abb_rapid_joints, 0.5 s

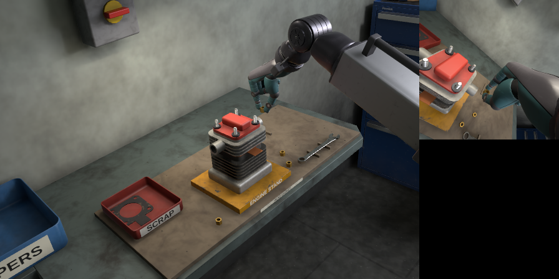R joints -8 112 188 4 -73 -6, 775 127 185, 4 1 -100, 97 24 4, 0, tips 15 39 122, 16 63 122, 7 33 71, -8 29 65, -17 31 57. Torso joints 494. Base. Camera 30 644 658, 77 -37 -52, -49 -86 -11
MoveAbsJ [-7.7,111.7,187.7,4.2,-72.9,-6.3], vmax, fine, tool0;
g_MoveTo 0.0;
Set_thumb [14.8,39.2,121.8];
Set_index [15.7,62.7,122.3];
Set_middle [6.8,32.5,71.2];
Set_ring [-7.8,29.1,64.5];
Set_little [-17.1,31.0,56.8];
Set_torso [494.2];
Set_base [0.0,0.0,0.0];

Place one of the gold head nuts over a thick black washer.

MoveAbsJ [-16.4,114.3,222.0,-1.9,-75.3,2.5], vmax, fine, tool0;
Set_thumb [15.9,46.2,119.8];
Set_index [16.7,55.6,121.1];
Set_middle [6.7,32.0,71.7];
Set_ring [-8.0,29.5,63.2];
Set_little [-16.6,30.2,58.1];
